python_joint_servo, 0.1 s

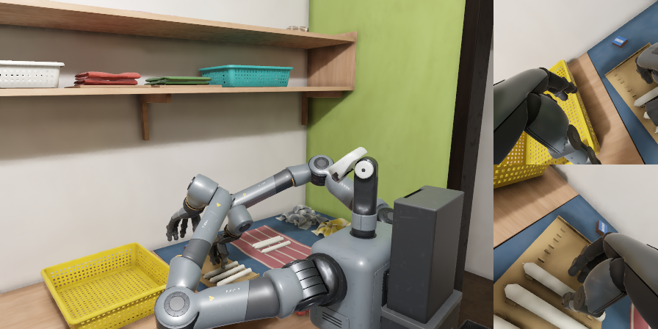R joints 121 32 -108 85 -92 57 -98, 568 84 44, 1 0 -100, 100 -2 1, 26, tips 17 26 124, 25 68 124, 6 68 125, -14 67 121. L joints 44 76 -10 130 74 -98 53, 513 248 201, 0 0 -100, -100 0 0, 96, tips 17 13 122, 29 -106 123, 6 -107 125, -18 -107 121. Torso joints 463. Base. Camera -389 834 663, 72 -67 -20, -69 -73 -2
right.servo_j([2.105, 0.551, -1.887, 1.484, -1.603, 0.999, -1.706])
right.gripper.move(0.026)
right.move_thumb(0.017, 0.026, 0.124)
right.move_index(0.025, 0.068, 0.124)
right.move_middle(0.006, 0.068, 0.125)
right.move_ring(-0.014, 0.067, 0.121)
left.servo_j([0.774, 1.334, -0.182, 2.269, 1.295, -1.704, 0.931])
left.gripper.move(0.096)
left.move_thumb(0.017, 0.013, 0.122)
left.move_index(0.029, -0.106, 0.123)
left.move_middle(0.006, -0.107, 0.125)
left.move_ring(-0.018, -0.107, 0.121)
torso.move(0.463)
base.move(0.000, 0.000, 0.000)

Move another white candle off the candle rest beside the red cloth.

right.servo_j([2.102, 0.548, -1.888, 1.483, -1.607, 0.997, -1.703])
